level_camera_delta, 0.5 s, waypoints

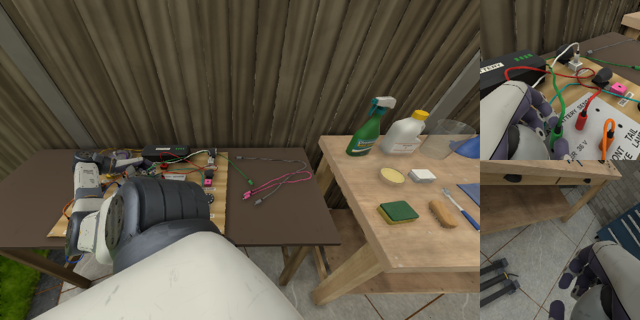R 538 355 -304, 0 100 0, 85 0 52, 6, tips 18 32 106, 18 62 108, 7 44 74, -10 40 66, -22 39 59. L -359 574 496, 65 71 -27, -45 7 -89, 1, tips 17 -34 106, 18 -57 108, 7 -45 62, -10 -44 55, -22 -42 51. Base. Head 58 43. Camera 1447, 0 69 73, 100 0 0

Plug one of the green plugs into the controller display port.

R500500500500500500501t500500500i500500500m500500500r500500500l500500500 L500511501500500500499t501490496i502510495m500500501r500500500l500500500 E499500
